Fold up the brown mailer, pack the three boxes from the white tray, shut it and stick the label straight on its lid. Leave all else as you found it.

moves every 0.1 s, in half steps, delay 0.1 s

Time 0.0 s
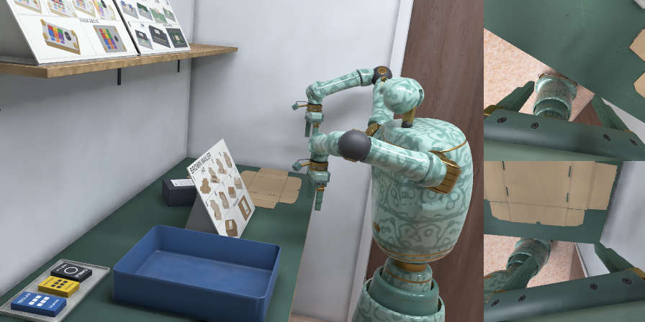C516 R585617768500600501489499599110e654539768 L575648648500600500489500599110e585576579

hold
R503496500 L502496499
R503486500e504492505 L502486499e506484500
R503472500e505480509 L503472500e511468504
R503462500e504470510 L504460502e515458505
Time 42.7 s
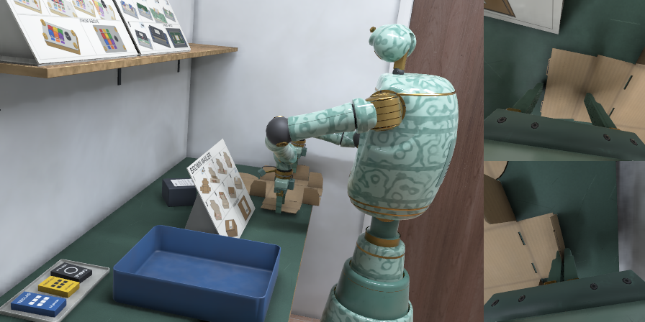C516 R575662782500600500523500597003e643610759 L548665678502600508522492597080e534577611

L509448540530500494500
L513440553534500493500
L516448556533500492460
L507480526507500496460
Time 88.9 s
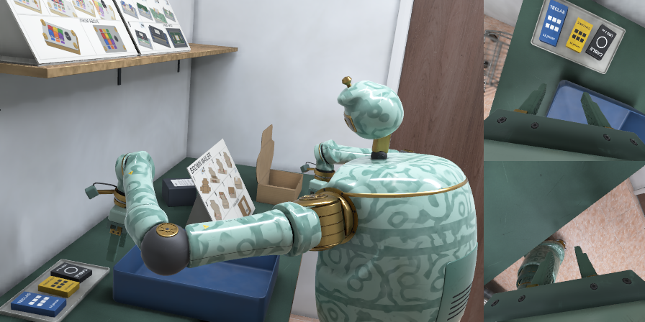C516 R575650619500600500559500581040e646600633 L432636506479598501505500600067e471599440

R502500500502500500500 L502500498
hold
hold
hold
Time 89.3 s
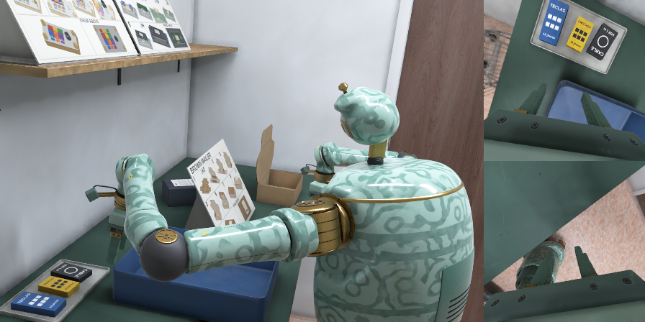C516 R575651619500600501559500581040e646602633 L432637505479598502505499600067e471601440

R500502500
L476514503500504500497
L430540511500512500500
L399560516500516500500
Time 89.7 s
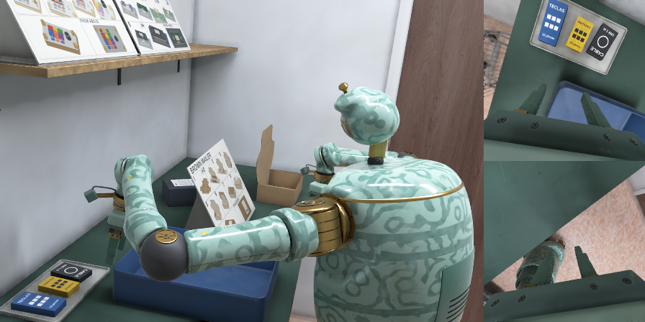C516 R575651619500600501559500581040e646602633 L430638506479598502506500600064e470602441

L389566518500518500500
L391562516500518502495
L395558516500518504500
L420546513498514504500
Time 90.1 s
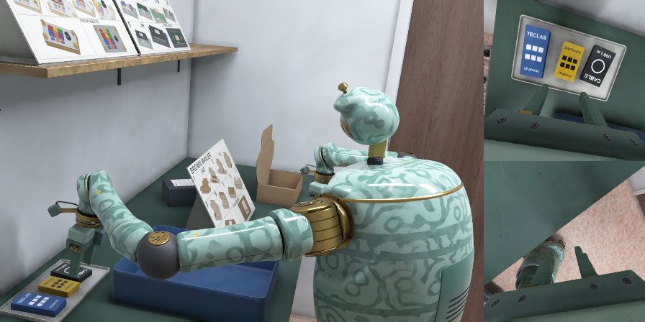C516 R575651619500600501559500581040e646602633 L407651510481598504519499598059e467609456

L460524505498508504500
L486506501
hold
hold
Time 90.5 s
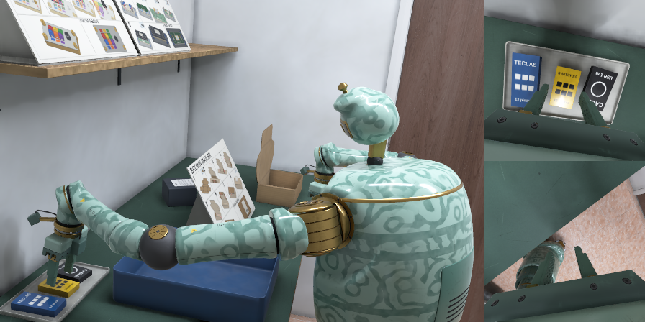C516 R575651619500600501559500581040e646602633 L396658512481598505526500597059e465611468

hold
L496528498
L492554500
L492544500
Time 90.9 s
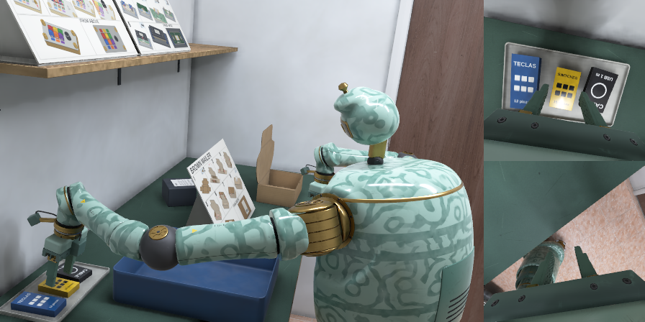C516 R575651619500600500559500581040e646602633 L395660512480598505526500597059e466612468

L498518500500500500460
L502504498500500500460
L500506498500500500460
L500504498500500500490
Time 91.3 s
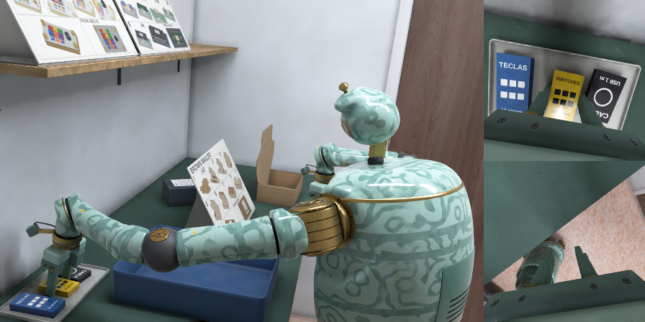C516 R575651619500600500559500581040e646602633 L394666512480598505526500597049e466614470

L500500498500500500490
L500470498500500500490
L500442504
L503454536500504500500
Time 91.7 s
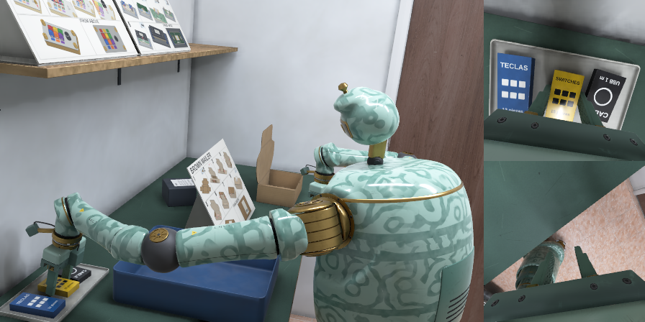C516 R575651619500600500559500581040e646602633 L394664512480598506526500597049e466613470

L509484570500510500500
L507500584498512500500
L507504578500510502500
L506514548500506502500
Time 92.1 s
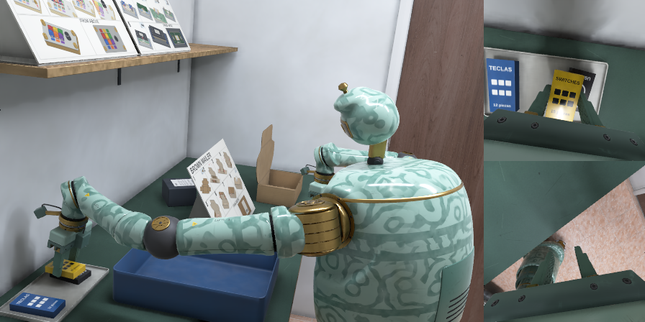C516 R575651619500600500559500581040e646602633 L395658524481598506532500595049e466610481

L503524514
L500522500
L500512500502500500518
hold
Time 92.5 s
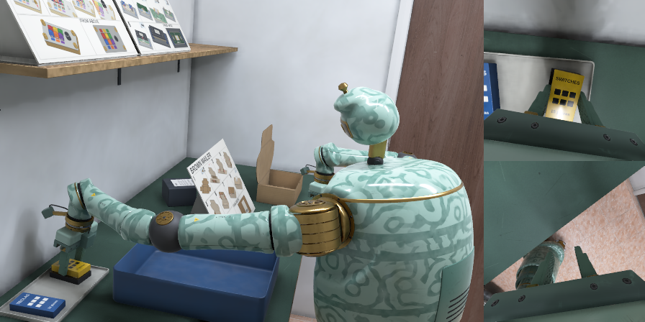C516 R575651619500600500559500581040e646602633 L395662530480598507534500594049e467611487

hold
hold
L500500498
L500474498
L500448490
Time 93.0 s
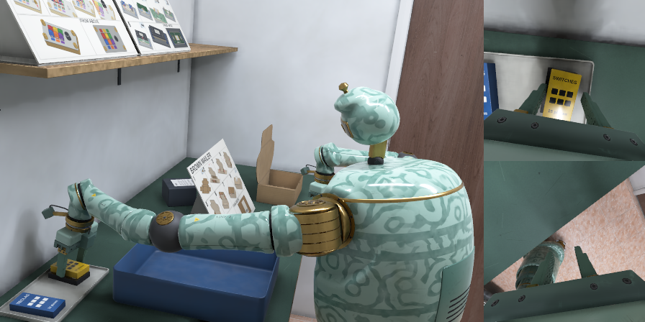C516 R575651619500600500559500581040e646602633 L396662531480598507534500594067e467611487

L494458450500494500500
L487486406500488500497
L482502385500484500500e495502412
L484504383500484498496
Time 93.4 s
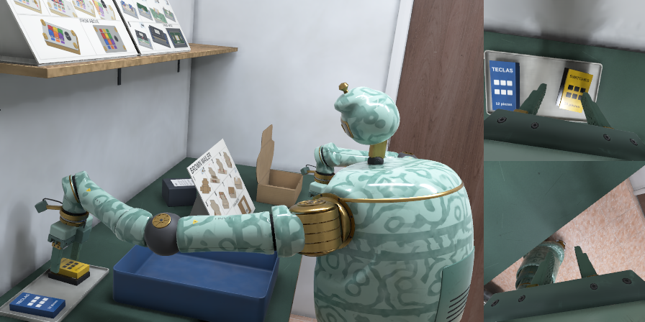C516 R575651619500600500559500581040e646602633 L394655520480598506530500595066e465610477

L486502386500486498500
L486500398500486500500
L492500434
L497500474
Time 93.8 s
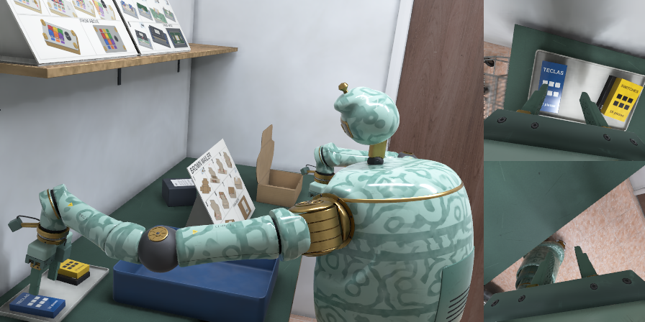C516 R575651619500600500559500581040e646602633 L390656496480598504519500598062e466609461

hold
hold
hold
hold
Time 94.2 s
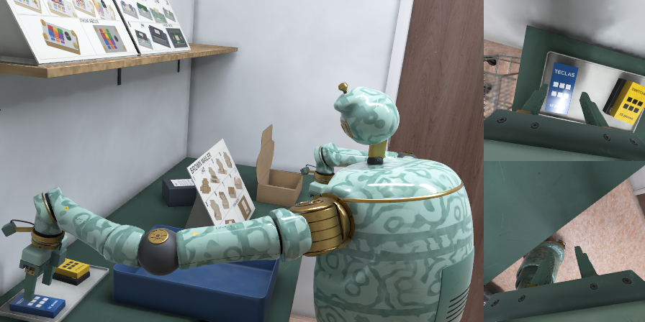C516 R575651619500600500559500581040e646602633 L390656492480598504518500598062e466609459

L502536496
L504568494
L502554494
L500520498500500500460
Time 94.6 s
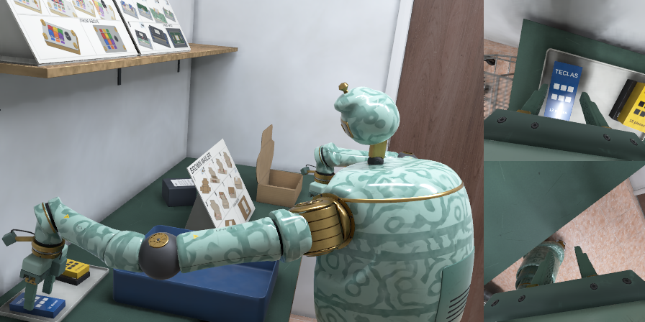C516 R575651619500600500559500581040e646602633 L390664492480598504518500598062e467612459

L502504498500500500460
L502504498500500500460
L500504498498500500490
L500496498498500500490
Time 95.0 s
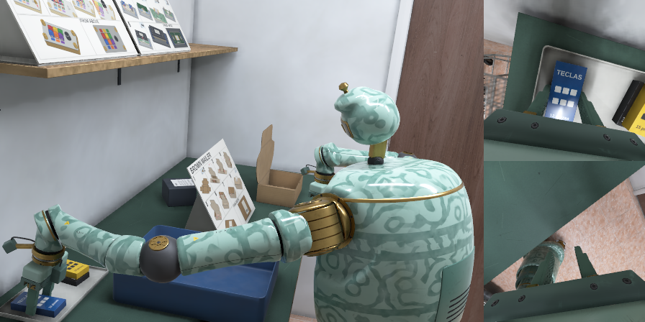C516 R575651619500600500559500581040e646602633 L390666492479598504518499598051e467613459

L500460498500500500490
L500424508
L508440550500506500500
L516476595500512500500
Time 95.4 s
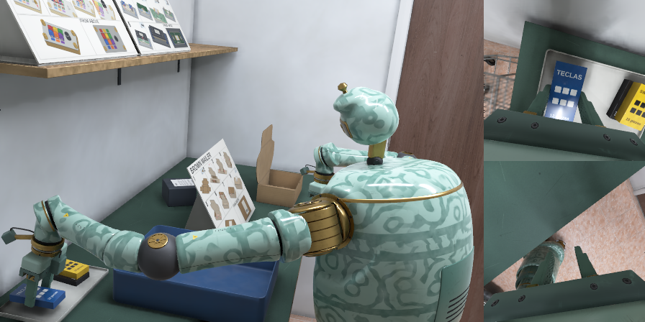C516 R575651619500600500559500581040e646602633 L390658492479598504518500598050e466610458

L516496617498514500500
L516496617500516500500
L518494615500516500500
L518496607500514500500
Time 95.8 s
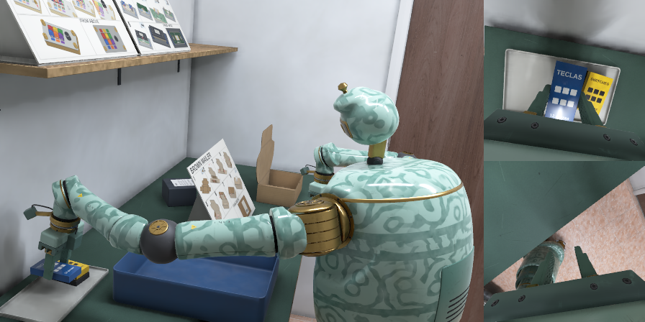C516 R575651619500600500559500581040e646602633 L393655515480598506528500596050e465610474

L510510568
L503524522
L500522498
L500512496502502500517
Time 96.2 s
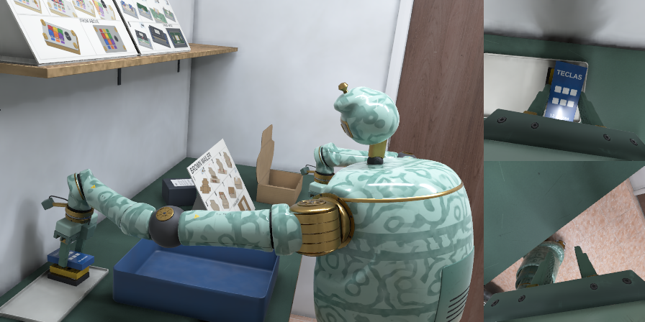C516 R575651619500600500559500581040e646602633 L396657531481598506534500594050e466609487

L502506498500500500500
hold
hold
hold
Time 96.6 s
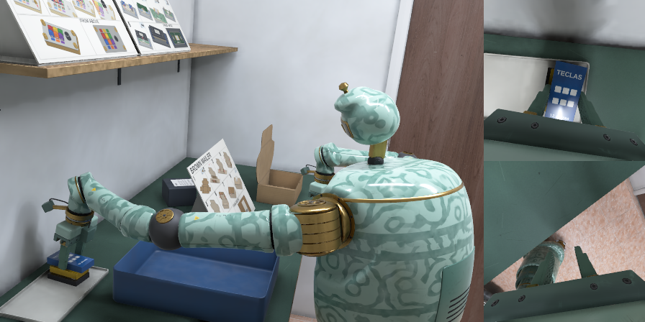C516 R575651619500600500559500581040e646602633 L395658531480598507534500594050e466610487

hold
hold
hold
L500506498
L500516498
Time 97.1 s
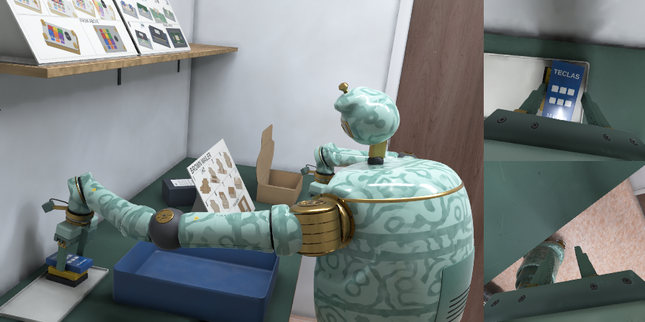C516 R575651619500600500559500581040e646602633 L396658531480598507534501594067e466610487

L500530498
L500542496
L500554496
L500560496
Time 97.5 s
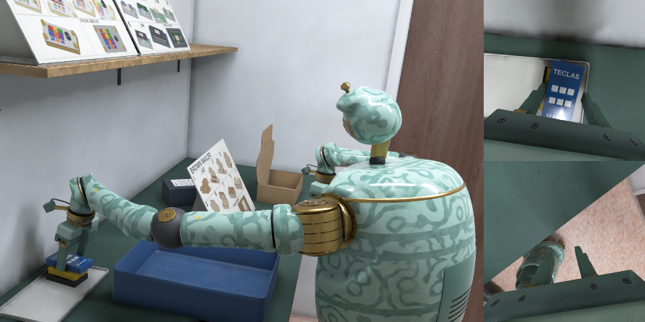C516 R576651619499600501559500581040e646602633 L396658531478597506534502594068e467610488

L500562496506500494460
L492508500500500498500
L494508508504500496511
L498510508
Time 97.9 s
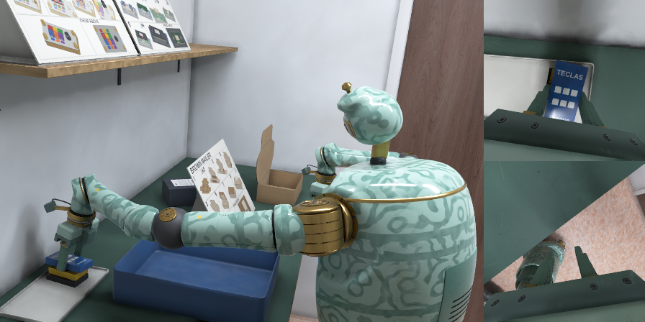C516 R576651618500600500559500581040e646602633 L395659530476597501534508594051e467610489

hold
hold
L500508498
L500506498
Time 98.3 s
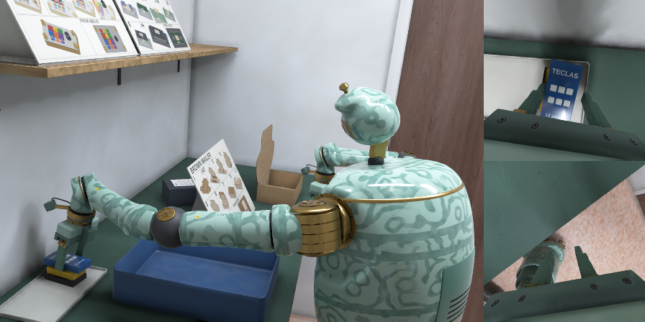C516 R575651619500600501559500581040e646602633 L395659531477597503534505594068e467610489

L500504498
L500502498
hold
R500500500 L500502498502500500506
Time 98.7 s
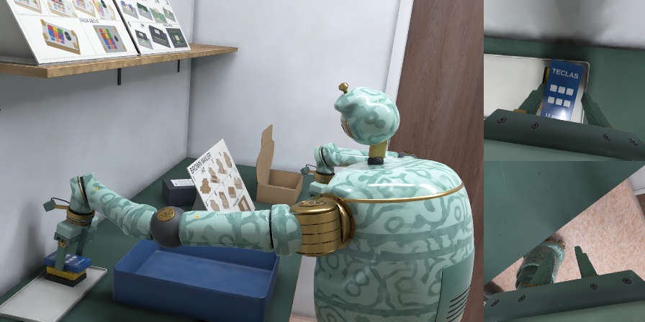C516 R575651619500600500559500581040e646602633 L394658531477597503534505594068e467609489

L500502492504498498500
L499504484506498496506
L497504478506496496500
L497508478506496496500
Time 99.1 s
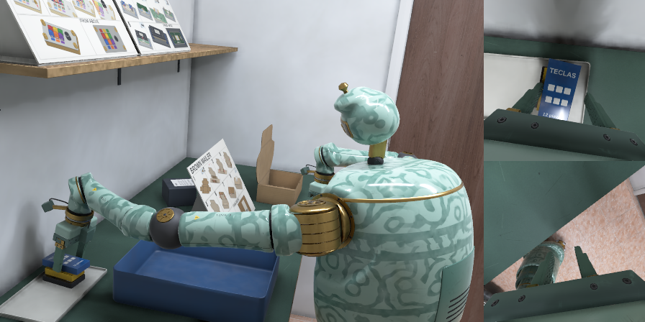C516 R575651619500600500559500581040e646602633 L394658530479598506534502594080e467610487

L499520486
L500536490
L500548492
L500558492
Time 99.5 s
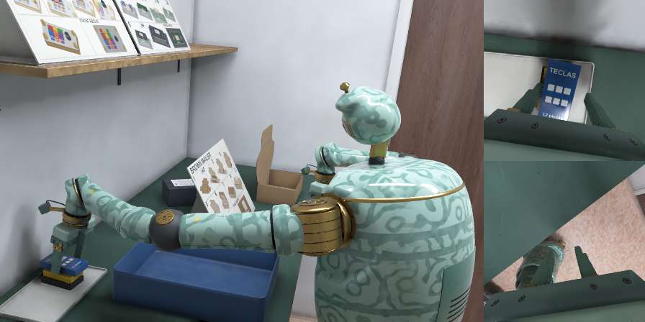C516 R576651619499600500559500581040e646602633 L394658528478597507533500595079e466610486

L500560492
L500562492506498492460
L500562492508498490460
L492508504502500498505
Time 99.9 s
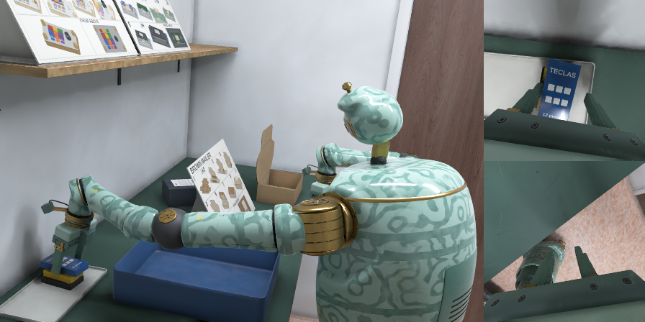C516 R576651619499600500559500581040e646602633 L394659528476597503532505594074e467610487

R492502502
hold
L504508496
hold
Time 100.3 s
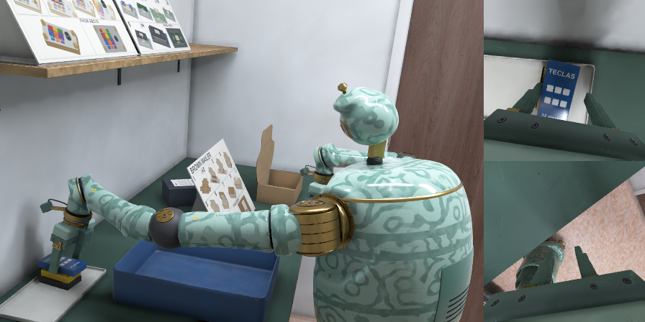C516 R575652619500600500559500581040e646602633 L393659528476597501533507594080e467610488

L500508498
L500506498
L500504498
L500502498
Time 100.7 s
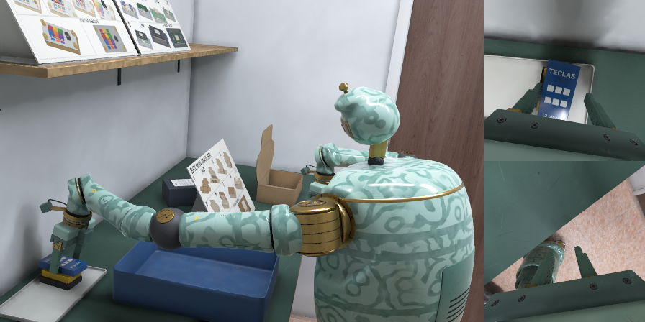C516 R575651619500600500559500581040e646602633 L393659528476597503533505594079e467610487

L502498498504500496500
L504488496510498492500
L502482492510498492503
L499486484
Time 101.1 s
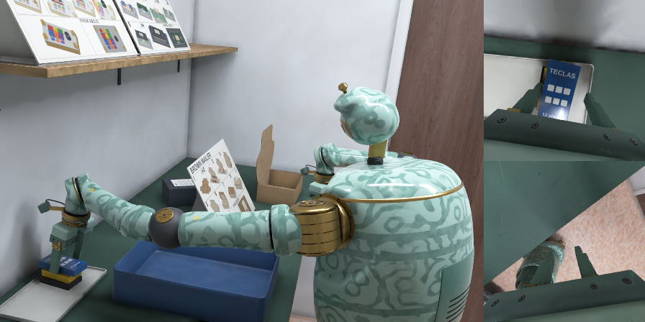C516 R575651619500600500559500581040e646602633 L393658528479598506532501595079e466609487

L497494482502500500505
L495498478500500500500
L497510482
L500528490
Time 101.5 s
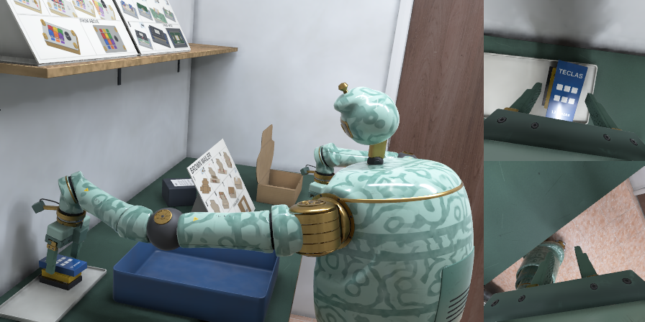C516 R575651619500600500559500581040e646602633 L392656524481598508532499595084e466609484

L500540496
L500542500
L502534500
L502520500
